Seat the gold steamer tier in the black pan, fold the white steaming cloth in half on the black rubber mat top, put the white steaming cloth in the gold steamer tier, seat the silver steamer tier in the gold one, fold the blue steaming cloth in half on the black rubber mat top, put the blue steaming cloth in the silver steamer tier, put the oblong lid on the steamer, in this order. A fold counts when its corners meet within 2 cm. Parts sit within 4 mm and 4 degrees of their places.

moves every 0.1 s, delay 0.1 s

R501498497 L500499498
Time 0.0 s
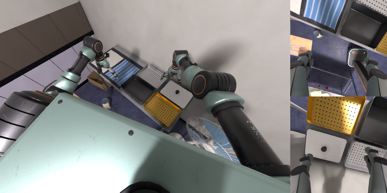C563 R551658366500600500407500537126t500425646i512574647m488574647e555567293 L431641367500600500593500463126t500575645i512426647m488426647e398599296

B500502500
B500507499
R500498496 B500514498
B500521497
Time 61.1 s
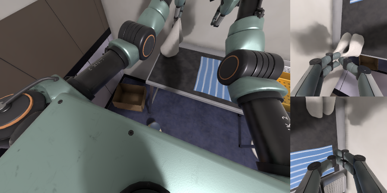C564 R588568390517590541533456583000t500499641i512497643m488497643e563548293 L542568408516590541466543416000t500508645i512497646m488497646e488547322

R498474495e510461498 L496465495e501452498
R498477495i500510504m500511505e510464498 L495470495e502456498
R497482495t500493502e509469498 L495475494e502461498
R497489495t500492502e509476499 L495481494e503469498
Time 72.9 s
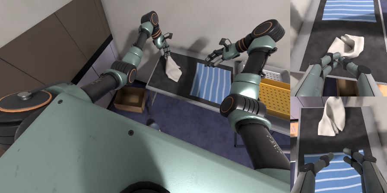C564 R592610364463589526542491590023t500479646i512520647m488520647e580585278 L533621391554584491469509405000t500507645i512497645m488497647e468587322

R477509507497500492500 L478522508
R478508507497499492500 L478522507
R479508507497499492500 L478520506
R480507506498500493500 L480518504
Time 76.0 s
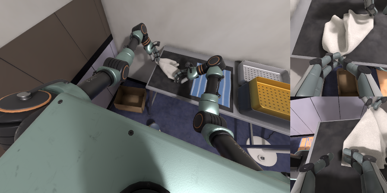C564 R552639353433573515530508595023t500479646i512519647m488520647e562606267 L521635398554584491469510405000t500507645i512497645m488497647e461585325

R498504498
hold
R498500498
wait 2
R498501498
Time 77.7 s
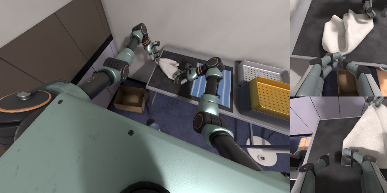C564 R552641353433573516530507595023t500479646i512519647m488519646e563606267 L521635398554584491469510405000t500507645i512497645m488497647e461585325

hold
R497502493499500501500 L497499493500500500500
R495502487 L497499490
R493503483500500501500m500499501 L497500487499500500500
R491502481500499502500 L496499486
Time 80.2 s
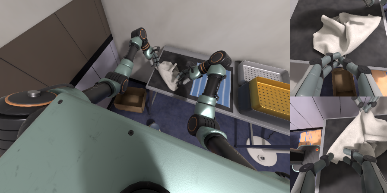C564 R555630349449585513534506594023t500479646i512519647m488519647e558603270 L519635384552585487467506406000t500507645i512497645m488497647e459599316

R517494535497502482500
R516494532497502483500
R512495522498501487500
R508496513499501491500
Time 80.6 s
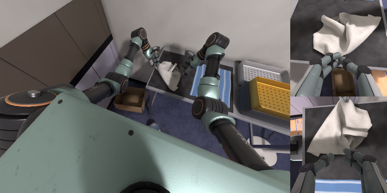C564 R563627364471595509536503593023t500479646i512519647m488519647e559587282 L519635384552585487467506406000t500507645i512497645m488497647e459599316

R503498505500500495500
R499500499501500498500
hold
hold
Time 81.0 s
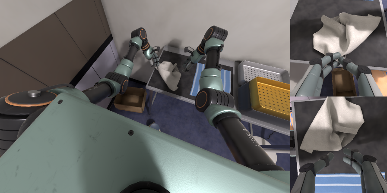C564 R566626367477597508537501593023t500479646i512519647m488519647e559585284 L519635384552585487467506406000t500507645i512497645m488497647e459599316

R497500497
hold
L499500499
L501500500 B498502500
L504500501 B496504500
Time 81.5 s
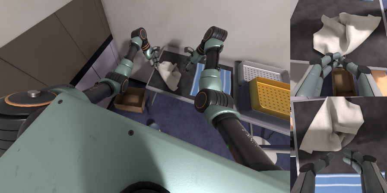C564 R565627367477597509537501593023t500479646i512519647m488519647e558585283 L519635385552585487467506406000t500507645i512497645m488497647e459598316

L505500501 B494506500
L506499502 B492507500
L508499503 B490508500
L510499504 B490509500
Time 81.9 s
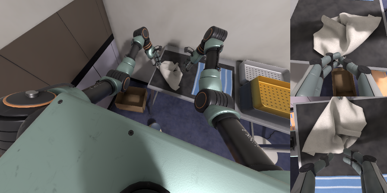C564 R565626367477597509537501593023t500479646i512519647m488519647e559585283 L523635386552585487467506406000t500507645i512497645m488497647e462595318

L510500503 B490510500
L510500503 B490510500
L509500503500500500500 B490509500
L508499501 B491508500
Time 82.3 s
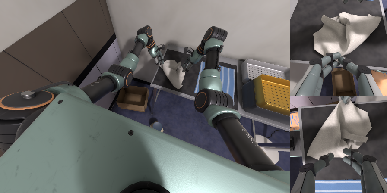C564 R565626367477597509537501593023t500479646i512519647m488519647e559585283 L529636389551585487466506406000t500507645i512497645m488497647e466589321

L507498499 B492507500
L504499499 B492506501
L501500499 B493504501
L498501498
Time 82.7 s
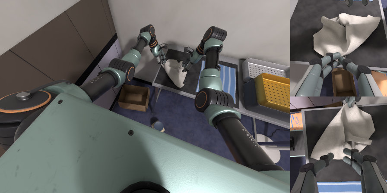C563 R565626368477597509537501593023t500479646i512519647m488519647e558584286 L531635392551585487466506406000t500507645i512497645m488497647e467584325

hold
L497501498
R498502500
hold
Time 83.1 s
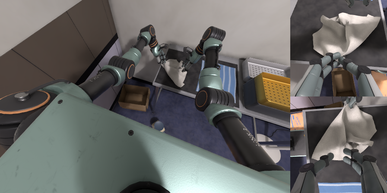C563 R564627369477597509537501593023t500479646i512519647m488519647e557584287 L531636393551585487466506406000t500507645i512497645m488497647e467582327

R498500499
hold
L498500496
L498500497
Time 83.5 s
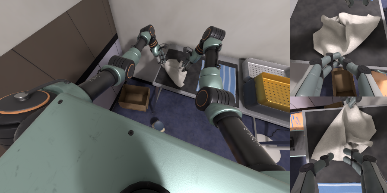C563 R564627369477597509537501593023t500479646i512519647m488519647e558583287 L531636393551585487466506406000t500507645i512497645m488497647e467582327

hold
hold
R499504497501501499500t500499500i500501500m500502500
R500510495502502498500t500493500i500507500m500508500
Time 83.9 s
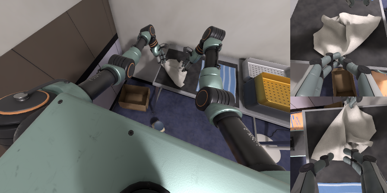C563 R565627369478597509538500593023t500479646i512520647m488519647e558584286 L531636394551585487466506406000t500507645i512497645m488497647e467581327

R501517492502503497500
R501522491503504496500
R501524492503503496500
R500521494502502497500
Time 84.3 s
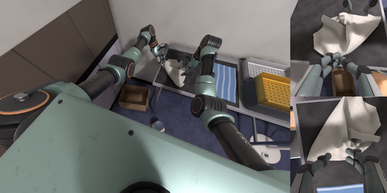C563 R566636366483597514542494590036t500473646i512526647m488526647e555593281 L531636394551585487466506406000t500507645i512497645m488497647e467582327

R499517497
R499514499 L497500496
R499511498
R498507498
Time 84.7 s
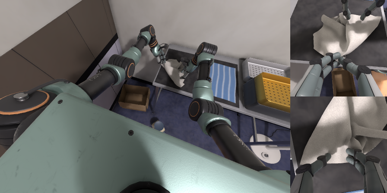C563 R566642366484598515543493590037t500473646i512526647m488527647e554595280 L531636394551585487466506406000t500507645i512497645m488497647e467581327

R498503499
hold
hold
hold
R499503500500500499500t500504500i500495500m500496500
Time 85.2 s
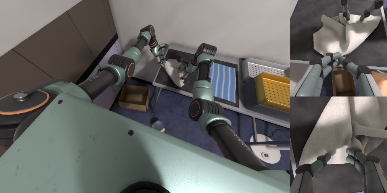C563 R566642366484598515543493590037t500473645i512526647m488527647e554595280 L531636394551585487466506406000t500507645i512497645m488497647e467581327

R499503501m500495500
R499504502499500499500i500495500m500495500
R500504502t500505500i500495500m500495500
R501504503500500498500i500495500m500495500
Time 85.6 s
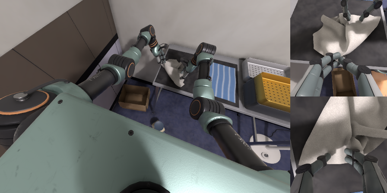C563 R567642367484598513543495590032t500472646i512521647m488522647e555593282 L531636394551585487466506406000t500507645i512497645m488497647e467581328

R501504503t500506500i500495500m500495500
R500505503500500498500t500502499i500495500m500495500
R501505503i500495500m500495500
R501505504i500495500m500495500
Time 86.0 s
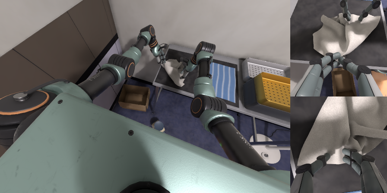C563 R567642369486598512543495590030t500469646i512515647m488516647e556591284 L531636394552585487466506406000t500507645i512497645m488497647e468581328

R501505503500500498500t500502500i500495500m500495500
R501505503t500501500i500494500m500495500
R501505503i500494500m500495500
R501505502501500499500t500502499i500494500m500495500
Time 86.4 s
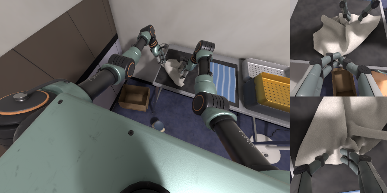C563 R568642370487599511543496590028t500465646i512509647m488510647e557588285 L531636394552585487466506406000t500507645i512497645m488497647e468581328

R500505501t500501499i500494500m500495500
Ri500494500m500495500
R499505499500500499500t500501500i500494500m500495500
R499505498500500499500t500501500m500495500
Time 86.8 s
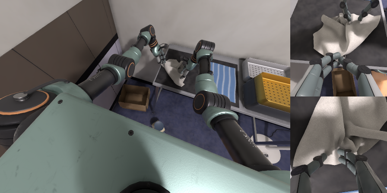C563 R568642370488599511543495590025t500462646i512503647m488505647e557587285 L531636394552585487466506406000t500507645i512497645m488497647e467581327

Rm500495500
R498506497t500507499i500495497m500496498
Rt500519496i500488493m500489494
R498504496t500530492i500481489m500481489 L497499495
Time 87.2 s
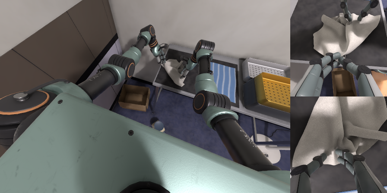C563 R568643370488599511543495590018t500464645i512497645m488501645e557587285 L531636394551585487466506406000t500507645i512497645m488497647e468581327

R499500498t500531490i500483489m500481489 L497498495501499502500
R499492499t500522492i500489493m500485492 L497496495502499504500
R499484499t500514495i500493496m500494498 L497492493503500505500
R499480498500498498500t500508498i500498499m500499501 L496488491505500508500
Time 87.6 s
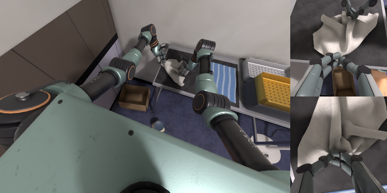C563 R569640370488599511543495590000t500479643i512491641m488490640e556587285 L531634392547588489466507406000t500507645i512497645m488497647e468585324

R501477499500498497500t500504499i500500501m500501502 L496486491507499509500
R503476499500497497500 L497485491508498510500
R503477500500497497500t500505499i500499500 L497486493508498511500
R502482500499498497500 L497488494506499509500
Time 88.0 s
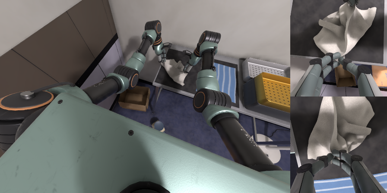C563 R570629371492599511539493592000t500479643i512492643m488491642e556584287 L530628390533595501467513407000t500507645i512497645m488497646e473591319

R501488499 L497492495504499505500
R499495498500499499500 L497497498502499502500
hold
hold
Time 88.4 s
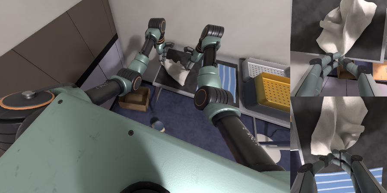C563 R571626371493599510538493592000t500479644i512492643m488492642e556583287 L529626389528596505467514407000t500507645i512497645m488497646e475592317

hold
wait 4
R500497500501500499500 L499497500501500501500
R503493503501500498500 L501493502502500502500
R506487508502500497500 L504488505503500504500
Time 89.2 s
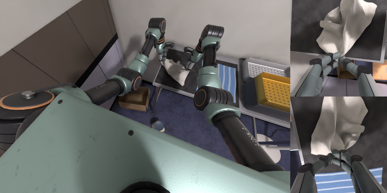C563 R572625371494599511538492592000t500479644i512492643m488492642e556582288 L530625389527596506467515407000t500507645i512497645m488497646e476590317

R508482512504500495500 L507482508505500505500
R511477515505500494500 L509477510507500507500
R512475516505500493500 L509475511508499508500
R513473518507500493500 L510474513508499506500
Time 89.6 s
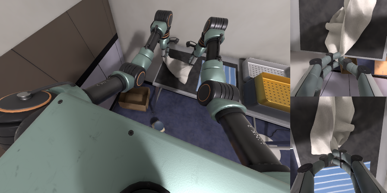C563 R577616378501599517537484591000t500479644i512492643m488492642e558573291 L534616394518597514465519408000t500507645i512497645m488497646e482580320

R512475518508500494500 L510475514509499504500
R513477519510501495500 L510477516511500502500
R514478521513501495500 L511478519512500499500
R514481522514500496500 L510480521512500497500
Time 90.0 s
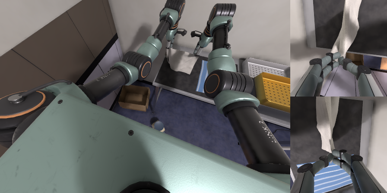C563 R583605388510595530536469588000t500479644i512492643m488492643e560565293 L539605403512595528464530412000t500507645i512497645m488497646e486569322

R513481524515500496500 L510481521513500495500
R511484520514501497500t500506498i500497498m500498499 L508484517512500495500
R510486516513501497500t500509497i500495497m500496498 L505486514510500495500
R507490511510500498500t500505498i500498498m500499499 L502490508508500496500
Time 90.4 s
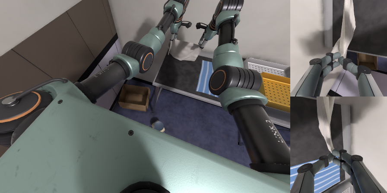C563 R590597399515586549535449579000t500480643i512492643m488492643e562563293 L546597414517588544467547419000t500507645i512497645m488497646e486561323

R503494506506500498500 L498494502505499498500
hold
Ri500498499 L494498494501500499500
R497501497
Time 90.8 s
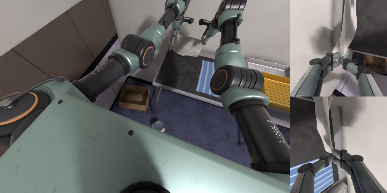C563 R592595402516582555535443575000t500480643i512493643m488492642e563563293 L548595418519585549468553421000t500507645i512497645m488497646e487559324

hold
hold
hold
hold
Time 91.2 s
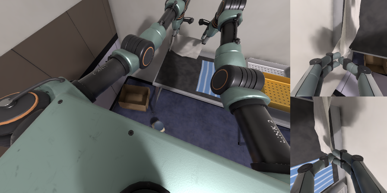C563 R592595403516582555535443575000t500480643i512493643m488492642e563562293 L548595418519585550468553421000t500507645i512497645m488497646e487559324

hold
L493501491
hold
L493500492
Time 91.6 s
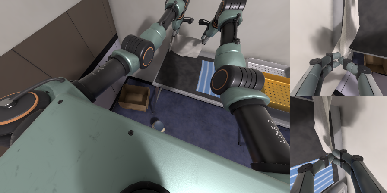C563 R592595403516582555535443575000t500480643i512493643m488492642e563562293 L547595417519585549468553421000t500507645i512497645m488497646e487560323

hold
hold
hold
hold
